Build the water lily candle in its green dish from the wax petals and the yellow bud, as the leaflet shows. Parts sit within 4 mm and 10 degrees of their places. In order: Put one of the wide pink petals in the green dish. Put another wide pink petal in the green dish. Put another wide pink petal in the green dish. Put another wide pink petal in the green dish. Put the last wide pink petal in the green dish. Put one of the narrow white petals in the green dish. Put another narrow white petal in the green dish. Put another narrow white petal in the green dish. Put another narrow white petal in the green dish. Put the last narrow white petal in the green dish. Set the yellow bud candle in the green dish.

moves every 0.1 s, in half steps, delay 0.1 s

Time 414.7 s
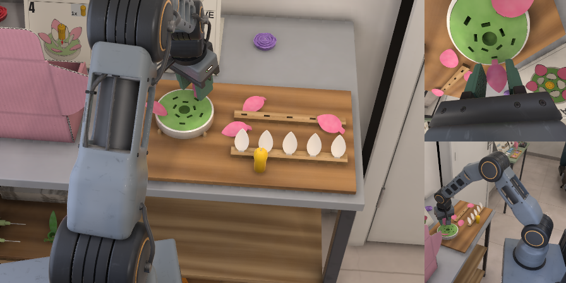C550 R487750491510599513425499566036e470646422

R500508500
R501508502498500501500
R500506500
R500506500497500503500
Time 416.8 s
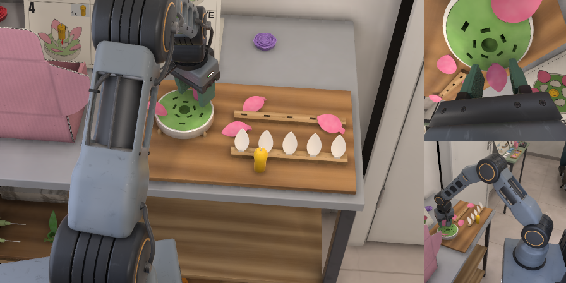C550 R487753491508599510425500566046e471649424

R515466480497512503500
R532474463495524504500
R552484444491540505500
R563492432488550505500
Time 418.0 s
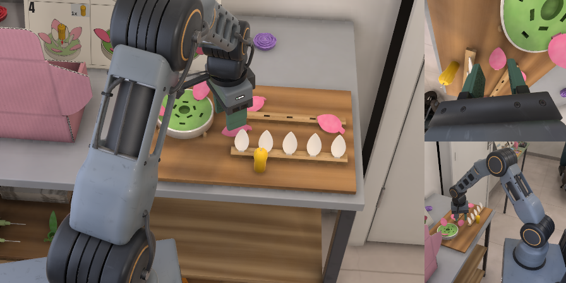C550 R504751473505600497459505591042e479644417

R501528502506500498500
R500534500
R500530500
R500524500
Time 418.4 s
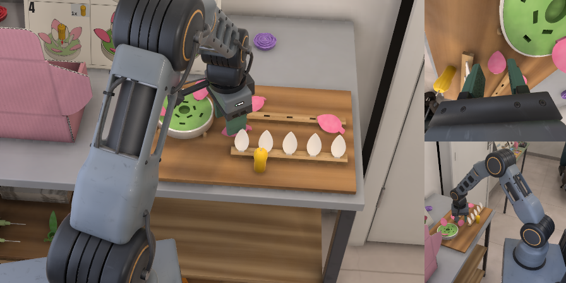C550 R504754473506600500459503591042e479645418

R500520500
hold
hold
R500500500
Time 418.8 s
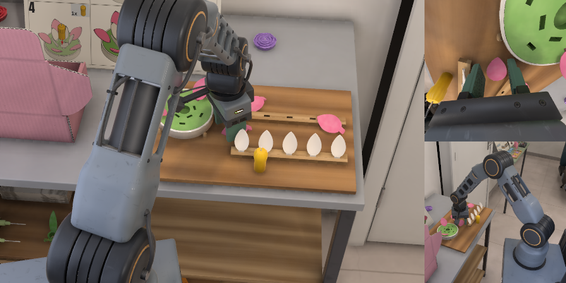C550 R504759474506600500459503591042e480648420

hold
hold
R500504500
R500508500
R500510500
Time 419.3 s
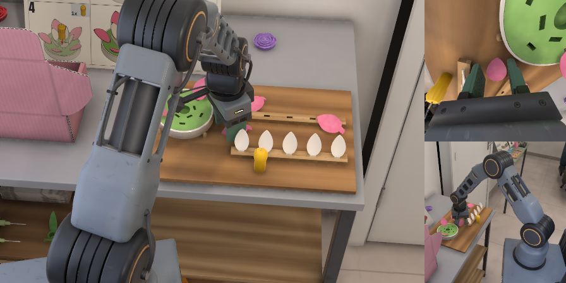C550 R504760474506600500459503591042e480648420

R500508500
R500508500
R500506500
R500504500
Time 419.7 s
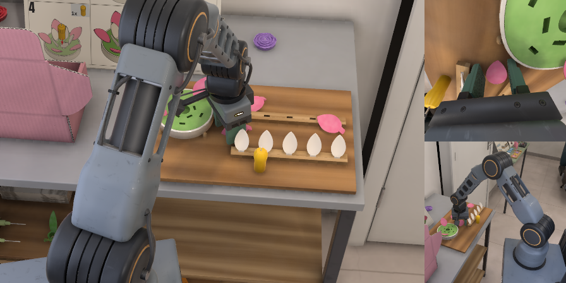C550 R504761474506600500459503591042e481649421

hold
hold
hold
R500500500501500502486
hold
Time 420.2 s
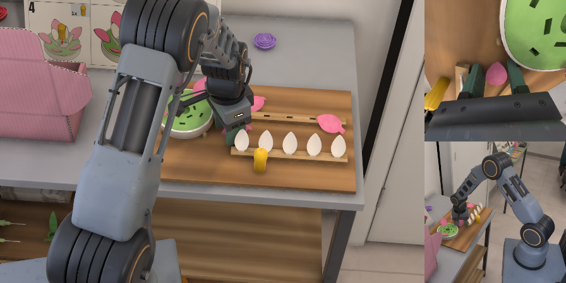C550 R504762474506600500459503591042e481649421

R500500500500500500500
hold
R500500500
hold
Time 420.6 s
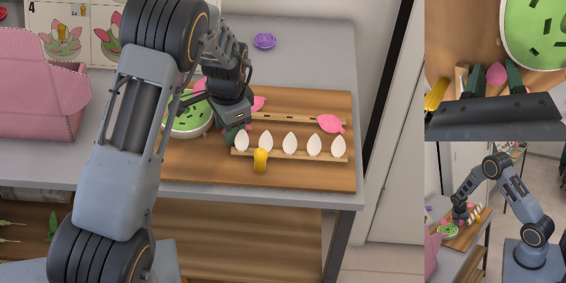C550 R504762474506600500459502591036e481649421

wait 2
R498478501499496498500
R497458503497486497500
R493454504492466491500
R493468504486446486500
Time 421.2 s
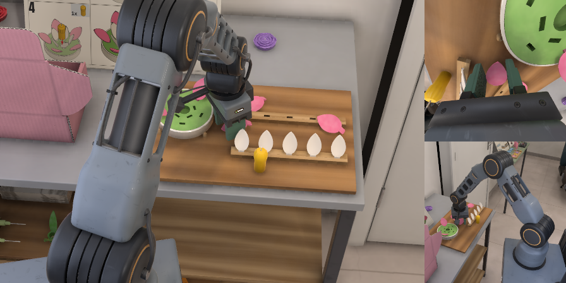C550 R504758474507600500455503589036e480647420

R492476506480430483500
R492478506475422482500
R492478506470418483500
R494480505468418483500
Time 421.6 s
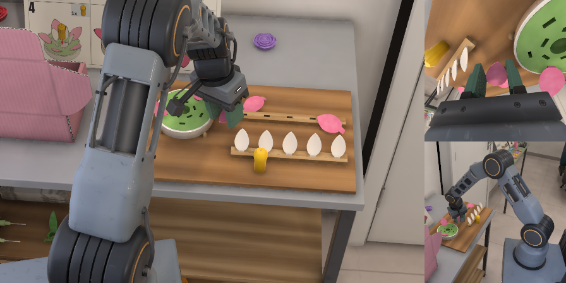C550 R502752475518598495425517564036e475645419

R494482505464420485500
R491484505460422486500
R492486506457424489500
R492486506453426490500
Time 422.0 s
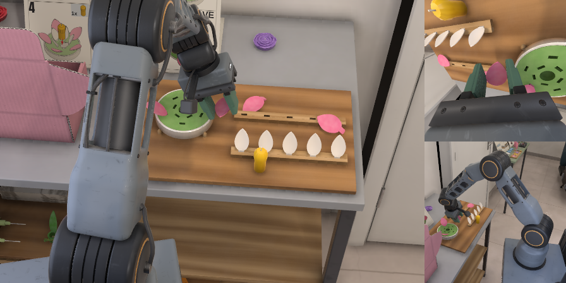C550 R500748476537592486407537498036e470646421

R491486505450426492500
R491486505448428494500
R491486505444432495500
R491488505441434494500
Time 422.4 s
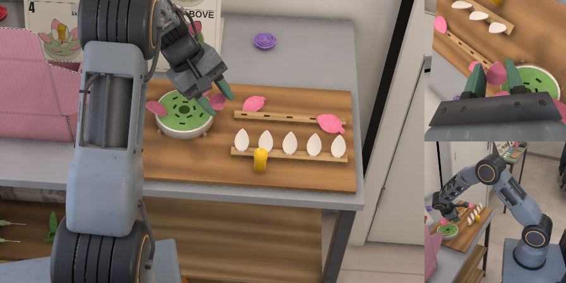C550 R499745477551584480423533445036e466648424

R492490506441438497500
R491492505445446499500
R492494506455458499500
R491500505465470498500
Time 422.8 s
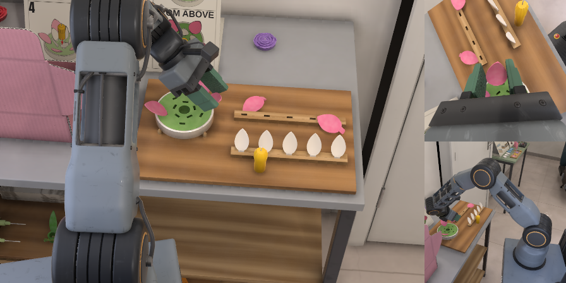C550 R497743478565571474463499407036e462652428

R493512504479484499500
R496524501
R498520501
hold
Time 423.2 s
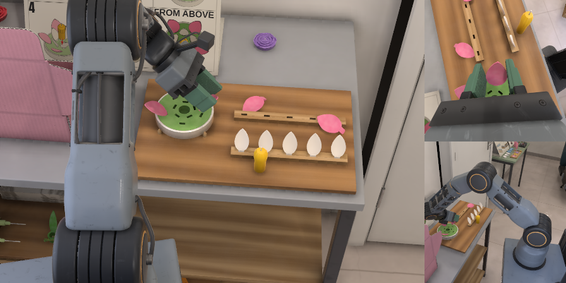C550 R495745479570566471477483404036e460655431

hold
hold
R502502499
R503504497499500498500
R503506497
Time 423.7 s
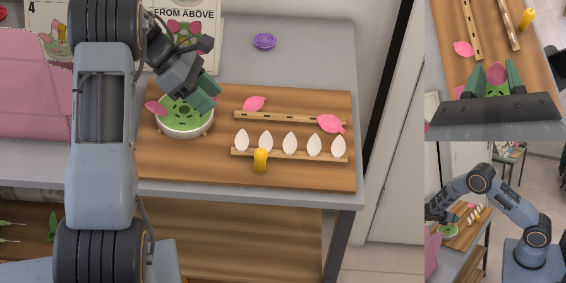C550 R495746479570566472477483404036e460656431

R502506499
R500506500
R500508500500500503500
R500508500
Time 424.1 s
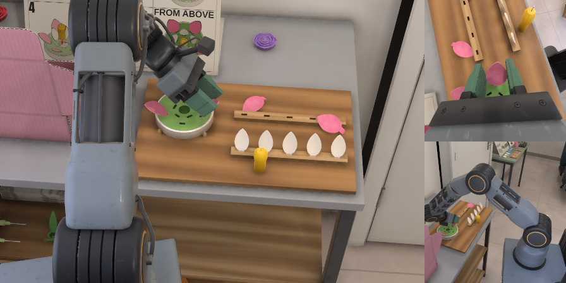C550 R496747478570565471477483404036e460657432

R500508500503500503500
R500508500503500503500
R500508500501500504500
R502508499
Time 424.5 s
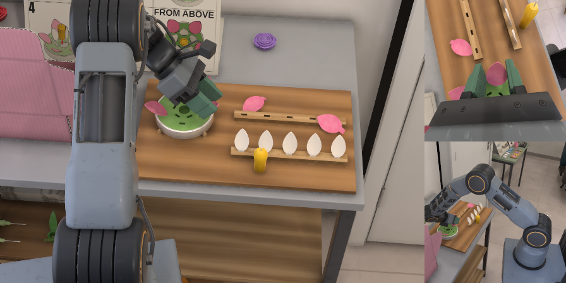C550 R496749478569567472477483404036e461657432

R500504500501500502500
hold
hold
R500500500500500500510
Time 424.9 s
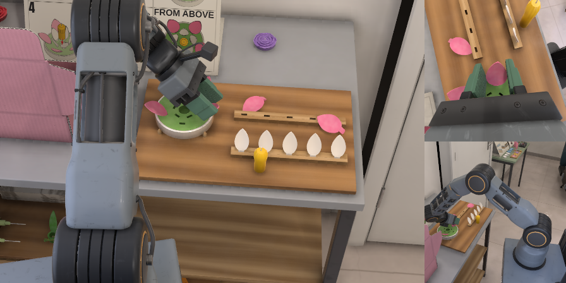C550 R496750478568568472477483404036e461657432

hold
hold
hold
hold
hold
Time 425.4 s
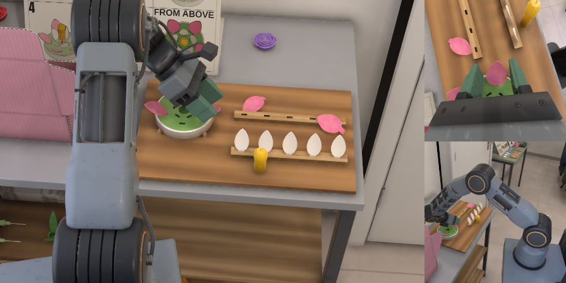C550 R496750478568568472477483404046e461657432

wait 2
R495484504
R492470506501500502463
R503468510511506507500
R520478515520514515500
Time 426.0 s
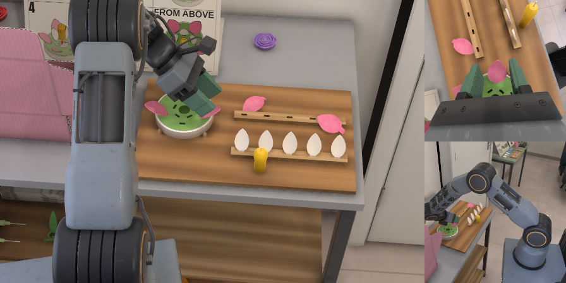C550 R495746479567569473477484404046e461656431

R535484520533526527500
R542486522543536537500
R547486526547546544500
R549490527545550548500
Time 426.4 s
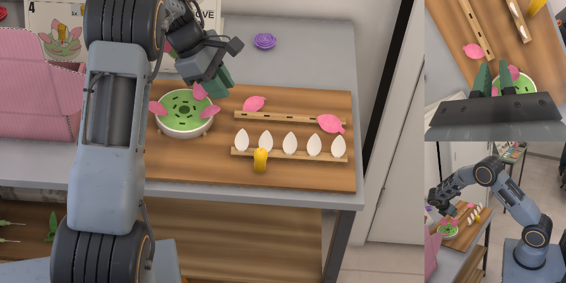C550 R501743483549584479463499407017e467651426

R547494529540550548500
R543498524531546544500
R538506521522536536500
R532516517515524527500
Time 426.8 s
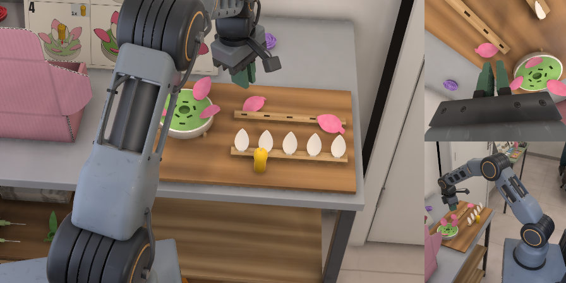C550 R511742489509599496429504430009e480650423

R522526511507514515500
R511532504
R504524502
hold
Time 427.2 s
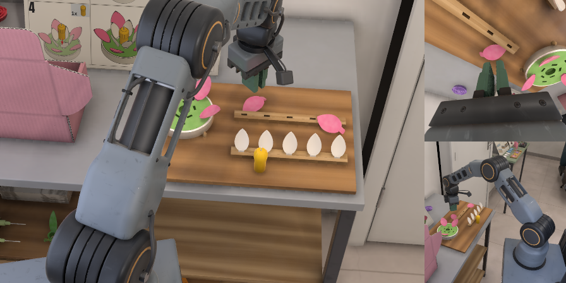C550 R515746491500600500423500436009e486655424

hold
hold
R500496500500514500500
R500494500500532500500
R500494500500554500500
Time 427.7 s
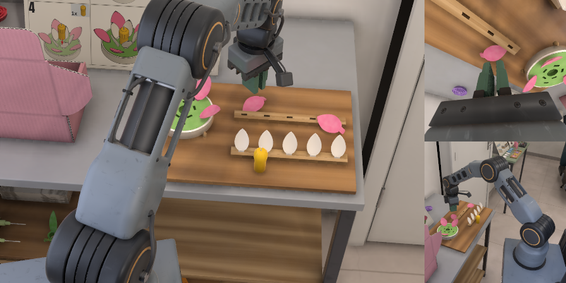C550 R516747491500600500421500439009e486655425

R498496501502572499500
R498496501502582499500
R498496501500586500500
R500496500500588500500
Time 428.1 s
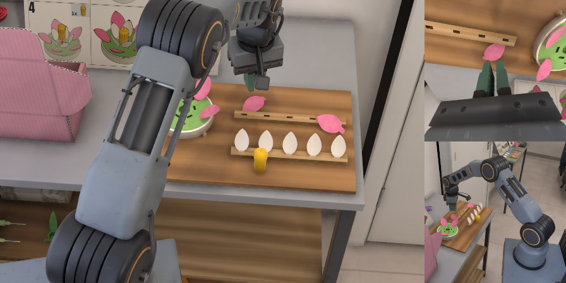C550 R515746492500600500403500475009e485655424

R501498502500588500500
R500498500500584500500
R500498500500580500500
R498498501500570500500
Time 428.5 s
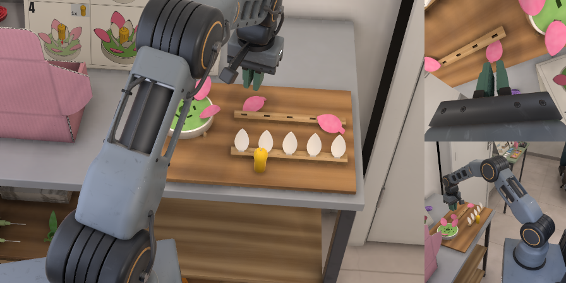C550 R515746492500600500407500536009e486655424

R500500503500554500500
R498510501500534500500
R500516500500516500500
R500514500500506500500
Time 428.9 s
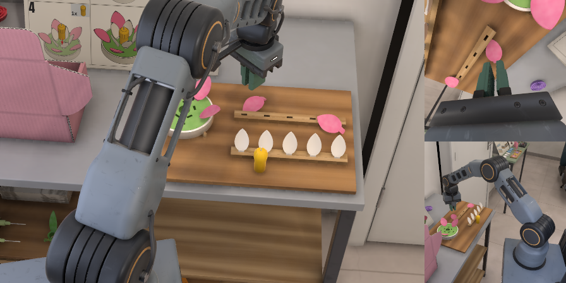C550 R515746492500600500432500574009e486655425

hold
hold
hold
R500496500500484500500
